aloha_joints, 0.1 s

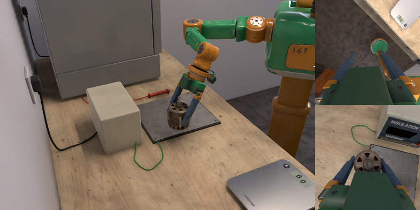R joints 65 85 -67 121 58 -82 75, 380 -371 92, 39 -31 -87, -60 -80 1, 74. L joints 153 43 -133 80 -50 104 -155, 347 250 283, -1 0 -100, 0 -100 0, 80. Torso joints 844. Camera 1145 -106 656, -77 -34 -54, -38 93 -4
[2.667, 0.745, -2.318, 1.388, -0.875, 1.822, -2.708, 1.00, 1.135, 1.482, -1.165, 2.112, 1.015, -1.427, 1.302, 0.92, 0.844]

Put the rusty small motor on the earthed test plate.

[2.671, 0.750, -2.319, 1.395, -0.878, 1.820, -2.706, 1.00, 1.091, 1.727, -1.182, 2.274, 1.051, -1.353, 1.370, 0.80, 0.844]
